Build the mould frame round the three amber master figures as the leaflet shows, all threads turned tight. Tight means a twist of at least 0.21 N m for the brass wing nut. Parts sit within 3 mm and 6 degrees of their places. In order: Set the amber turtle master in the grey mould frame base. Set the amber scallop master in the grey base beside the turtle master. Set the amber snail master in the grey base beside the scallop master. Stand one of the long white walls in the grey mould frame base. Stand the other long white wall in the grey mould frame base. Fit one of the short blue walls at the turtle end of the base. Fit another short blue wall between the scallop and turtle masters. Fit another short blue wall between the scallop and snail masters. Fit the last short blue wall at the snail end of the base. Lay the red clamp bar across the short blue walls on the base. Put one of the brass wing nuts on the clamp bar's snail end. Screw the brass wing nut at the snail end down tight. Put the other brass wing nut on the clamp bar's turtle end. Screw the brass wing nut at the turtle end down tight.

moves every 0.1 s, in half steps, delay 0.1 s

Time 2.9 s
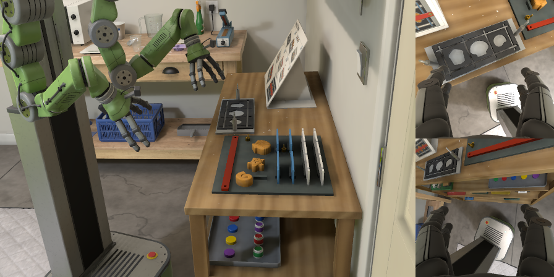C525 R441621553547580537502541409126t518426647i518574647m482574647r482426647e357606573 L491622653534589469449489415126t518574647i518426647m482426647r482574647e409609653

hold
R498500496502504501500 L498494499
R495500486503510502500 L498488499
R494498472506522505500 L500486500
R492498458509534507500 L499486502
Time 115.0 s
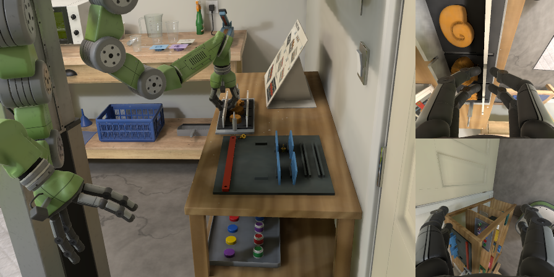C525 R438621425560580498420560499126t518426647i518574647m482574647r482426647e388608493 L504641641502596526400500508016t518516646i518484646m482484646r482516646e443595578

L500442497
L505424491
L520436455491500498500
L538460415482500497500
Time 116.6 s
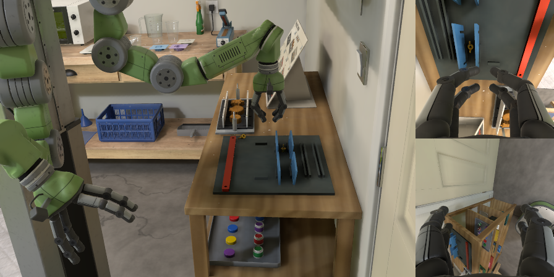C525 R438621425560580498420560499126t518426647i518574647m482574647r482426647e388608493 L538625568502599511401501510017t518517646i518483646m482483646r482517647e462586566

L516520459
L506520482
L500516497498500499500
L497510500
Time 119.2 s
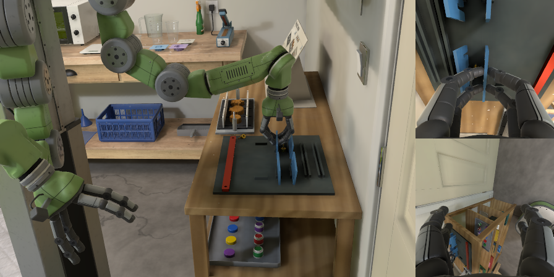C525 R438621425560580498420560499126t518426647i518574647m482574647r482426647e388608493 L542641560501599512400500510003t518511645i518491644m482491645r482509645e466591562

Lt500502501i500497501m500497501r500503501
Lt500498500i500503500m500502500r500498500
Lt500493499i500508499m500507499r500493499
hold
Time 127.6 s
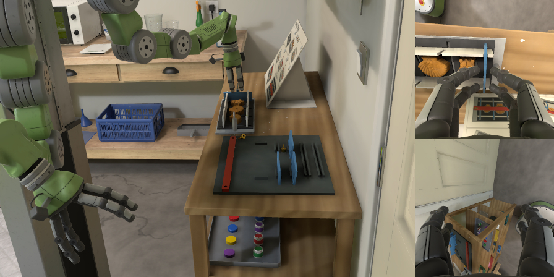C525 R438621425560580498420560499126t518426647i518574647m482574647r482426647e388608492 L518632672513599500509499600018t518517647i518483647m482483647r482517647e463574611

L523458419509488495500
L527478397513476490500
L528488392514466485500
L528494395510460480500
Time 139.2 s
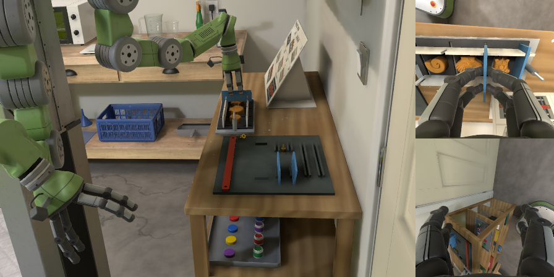C525 R438621425560580498420560499126t518426647i518574647m482574647r482426647e388608492 L516633652512599499510500599000t518508646i518493647m482493646r482508646e456577596

L498526499
L497520500
L497512498
L497506498
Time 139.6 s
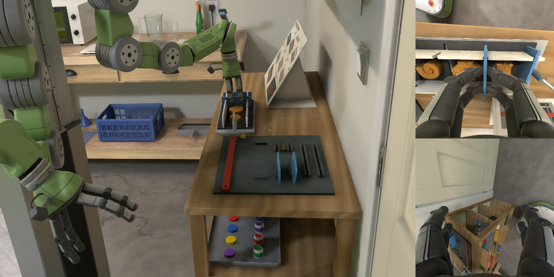C525 R438621425560580498420560499126t518426647i518574647m482574647r482426647e388608492 L516639652512599499510500599000t518508646i518493647m482493646r482508646e456580596

L498506499
L498504499e500496500
L498504499e500496500
Le500500500
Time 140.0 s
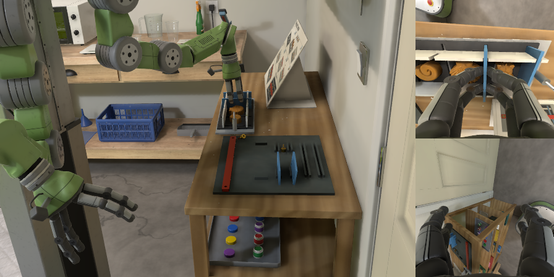C525 R438621425560580498420560499126t518426647i518574647m482574647r482426647e388608493 L516640652512599499510500599000t518508646i518493646m482493646r482508646e456580596

L498502499
hold
hold
hold
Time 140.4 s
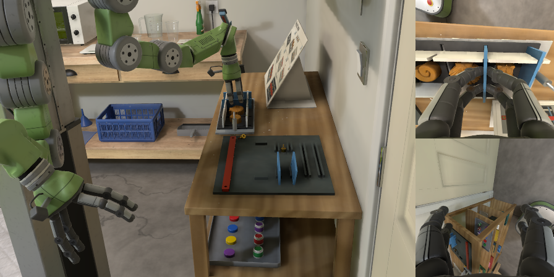C525 R438621425560580498420560499126t518426647i518574647m482574647r482426647e388608493 L516641652512599499510500599000t518508646i518493646m482493646r482508646e456580596

Lt500486493i500520490m500518490r500481490
L498498499t500495498i500507497m500507497r500493497
Lt500501500i500499500m500499500r500501500
Lt500501500i500499500m500499500r500501500
L498498499t500502500i500499500m500499500r500502500
Lt500502500i500498500m500498500r500502500
Lt500506500i500493500m500494500r500505500
L498496499t500507500i500492500m500493500r500507500
L498482499t500505500i500494500r500505500
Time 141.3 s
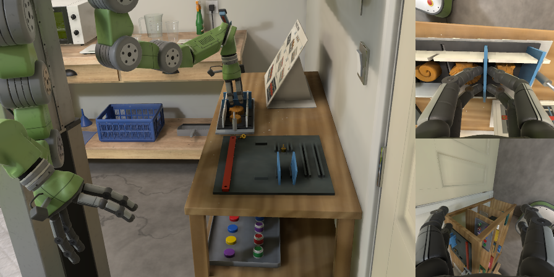C525 R438621425560580498420560499126t518426647i518574647m482574647r482426647e388608493 L516641652512599499510500599007t518512647i518489647m482489646r482512646e456580596

L497466500
L496442499
L499426489
L508438448502506501500
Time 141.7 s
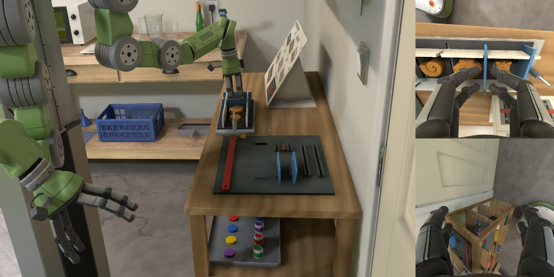C525 R438621425560580498420560499126t518426647i518574647m482574647r482426647e388608493 L516634652512599499510500600018t518517647i518483647m482483646r482516646e456577596

L516462404503514502500
L519480384506524505500
L519490381509534505500
L517496384508542503500
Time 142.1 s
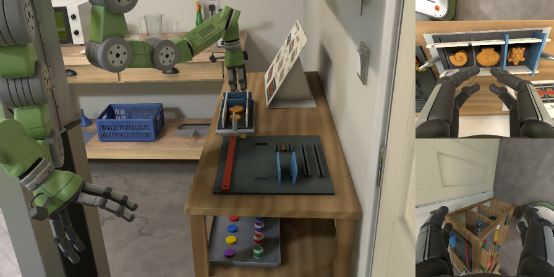C525 R438621425560580498420560499126t518426647i518574647m482574647r482426647e388608493 L519624635511599501520497598018t518517647i518483647m482483646r482517646e453576586

L516496388506546502500e482514455
L517498389504548501500e485516463
L517500389504548501500e486510469
L518498392502546501500e491502473
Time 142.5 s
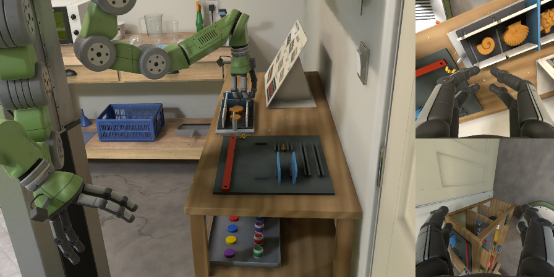C525 R438621425560580498420560499126t518426647i518574647m482574647r482426647e388609492 L523623610510599504551491586018t518517647i518483647m482483647r482517646e448579576

L517500389500548500500e496506476
Re500496503 L517500389500548500500e500512480
L516500391500548500500
L518498392500548500500
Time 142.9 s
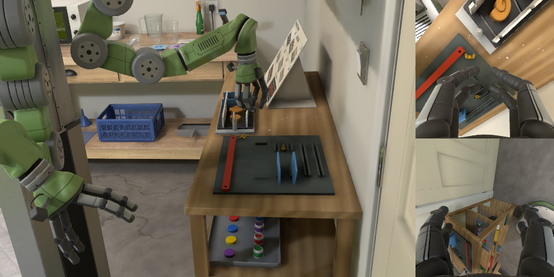C525 R438621425560580498420560499126t518426647i518574647m482574647r482426647e388609492 L527623586510599503578490562018t518517647i518483647m482483647r482517646e447580571

L518502392499548502500
L519500391496546502500
L518500392494546505500
L518502392492546507500
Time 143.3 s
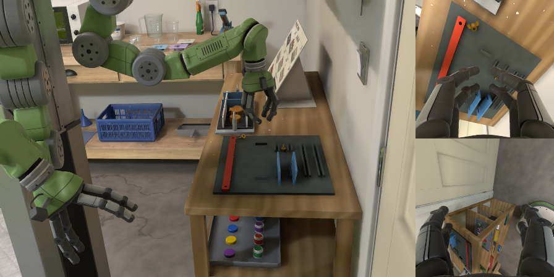C525 R438621425560580498420560499126t518426647i518574647m482574647r482426647e388608492 L531623562510600499595491530018t518517647i518483647m482483647r482517646e450580566

L519504393489544507500
L520506396489538507500
L518508402489528507500
L514512417492516504500
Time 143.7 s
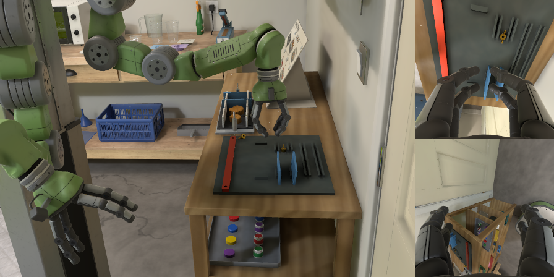C525 R438621425560580498420560499126t518426647i518574647m482574647r482426647e388608492 L535625538502600492600498498018t518517647i518483647m482483647r482517646e460577560

L512516436494508501500
L507518462
L502518484
L499514494498500499500
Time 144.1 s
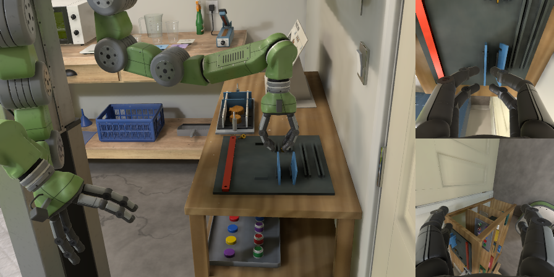C525 R438622425560580498420560499126t518426647i518574647m482574647r482426647e388608493 L538628523499599489599500490018t518517647i518483647m482483647r482517646e466577555

L499510502
L499506502
L499504502
hold
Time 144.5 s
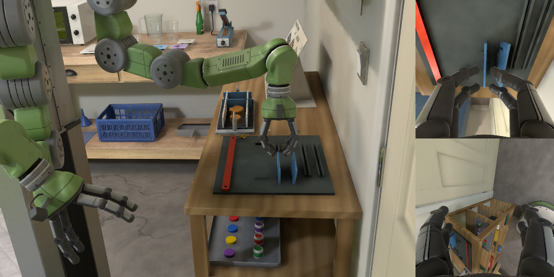C525 R438621425560580498420560499126t518426647i518574647m482574647r482426647e388608493 L538631522499599488599500490018t518517647i518483647m482483647r482517646e466579555

hold
hold
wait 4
L499508502
L499520504499500502500
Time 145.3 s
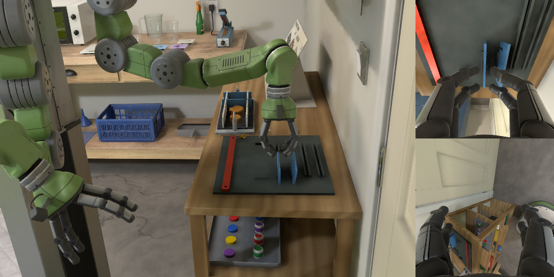C525 R438621425560580498420560499126t518426647i518574647m482574647r482426647e388608493 L538631522499599488599500490018t518517647i518483647m482483647r482517646e466579555

L498530506
L498534506500498500500
L498530506
L498520503
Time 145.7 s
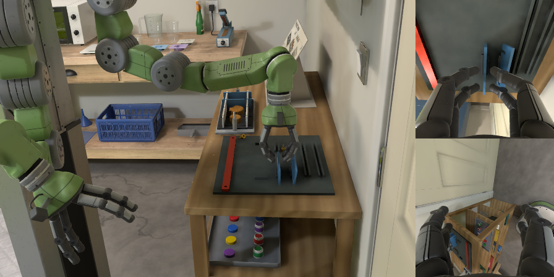C525 R438621425560580498420560499126t518426647i518574647m482574647r482426647e388608493 L538637523498599488600501490018t518517647i518483647m482483647r482517646e466581555

L497512500
L497506500
L499502502
hold
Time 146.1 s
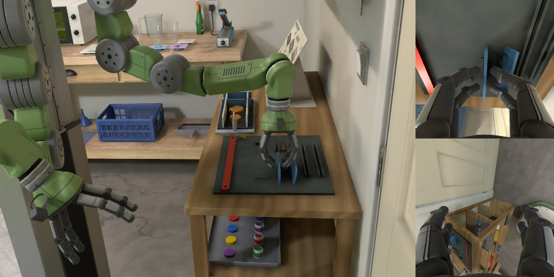C525 R438621425560580498420560499126t518426647i518574647m482574647r482426647e388608493 L538641523499599488600500491018t518517647i518483647m482483647r482517646e465583555

hold
Lt500497500i500504499m500503500r500498500
Lt500495500i500506499m500505500r500495500
Lt500495500i500506500
Lt500495500i500505500m500505500r500495500
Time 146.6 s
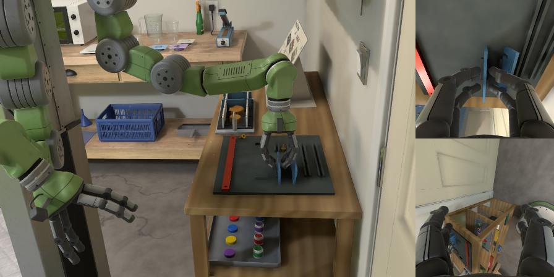C525 R438621425560580498420560499126t518426647i518574647m482574647r482426647e388608493 L538641523499599488600500491011t518513647i518487646m482486647r482514647e466583555

Lt500495500i500505500m500505500r500495500
Lt500495500i500505500m500505500r500495500
Lt500495500i500505500m500505500r500495500
Lt500498499i500502499m500502499r500498499
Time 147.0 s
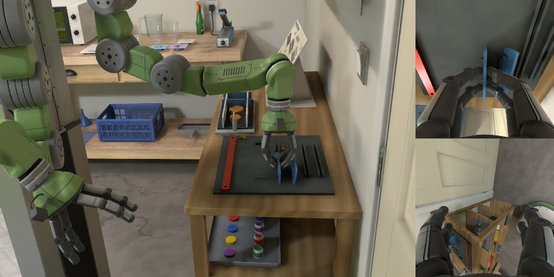C525 R438621425560580498420560499126t518426647i518574647m482574647r482426647e388608493 L538641523499599488600500491002t518509647i518491647m482491647r482509647e466583555

Lt500492496i500512494m500511495r500489495
Lt500486492i500521488m500521489r500480489
Lt500482490i500526485m500526485r500475486
hold
hold
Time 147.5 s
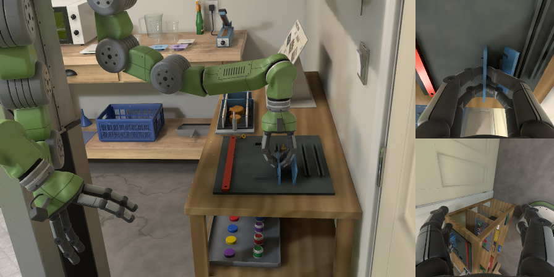C525 R438621425560580498420560499126t518426647i518574647m482574647r482426647e388608493 L538641523498599488600500491000t518507646i518492646m482492646r482507646e466583555

L497484500m500524486
L497466500
L498444503
L496428512500498500500
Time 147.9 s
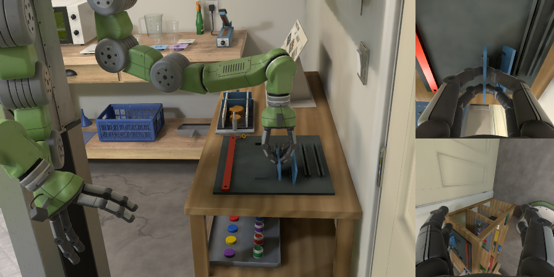C525 R438621425560580498420560499126t518426647i518574647m482574647r482426647e388608493 L538636523499599488600500490000t518507646i518492646m482492646r482507646e465582555

L488428544503490500500
L480442581508480499500
Re500502500 L476460600511468499500e464482530
L475476604511458499500
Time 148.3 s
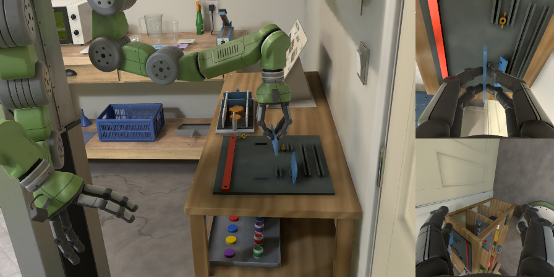C525 R438622425560580498420560499126t518426647i518574647m482574647r482426647e388608493 L535622535501600491600499501000t518507646i518492646m482492646r482507646e462577559

L475486604510452500500
L476492603510448500500
L475494604507446501500
L475496604503448502500
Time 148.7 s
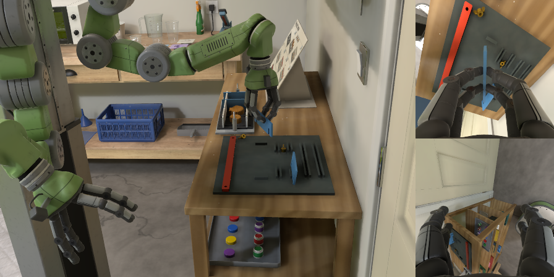C525 R438621425560580498420560499126t518426647i518574647m482574647r482426647e388609492 L530620558504600499593497537000t518507646i518492646m482492646r482507646e454576565

L475498604502448501500
L475500604502446501500
L475500604500448500500
L475502604500448500500
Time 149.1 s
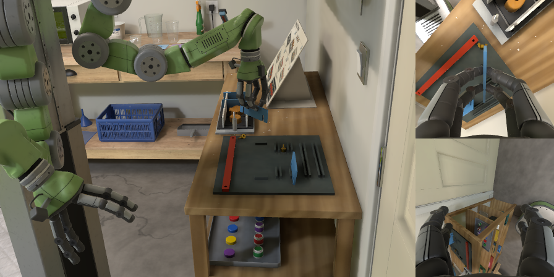C525 R438621425560580498420560499126t518426647i518574647m482574647r482426647e388609492 L525619581504600500571497570000t518507646i518492646m482492646r482507646e450578570

L475502604500448500500
L475502604498448499500
L475504604496448495500
L473506603496450492500
